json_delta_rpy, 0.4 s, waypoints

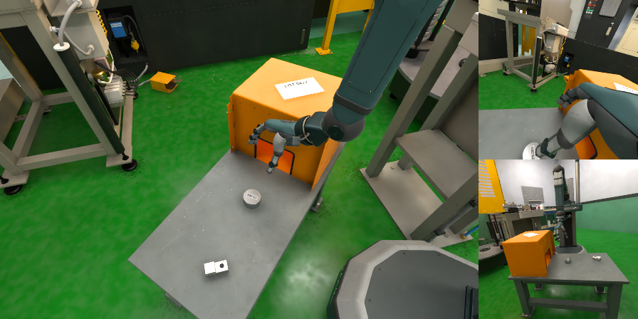R 607 -24 205, 31 34 -89, 81 -58 7, 86, tips 15 -4 124, 21 97 125, 4 97 125. Camera 402 385 722, 36 -54 -76, -85 -52 -4

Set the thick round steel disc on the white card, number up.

{"arm": {"position": {"x": 5.1, "y": 22.3, "z": -130.0}, "rotation": {"roll": 8.0, "pitch": -0.7, "yaw": -5.3}, "thumb": {"thumb_x": 0.1, "thumb_y": 0.3, "thumb_z": -0.1}, "index": {"index_x": 0.0, "index_y": 0.2, "index_z": 0.0}, "middle": {"middle_x": 0.0, "middle_y": 0.2, "middle_z": 0.0}}}
